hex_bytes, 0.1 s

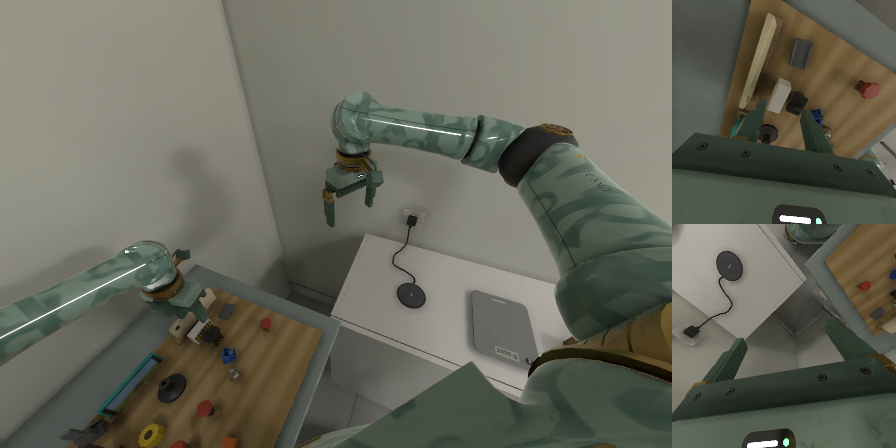R 36 337 424, 1 100 0, -79 1 -61, 110. L -358 543 265, 1 100 -1, 99 -1 -16, 48. Base. Camera 1526, 0 67 74, 100 0 0

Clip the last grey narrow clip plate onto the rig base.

8008008008008008000009208458588008058128F4800800800
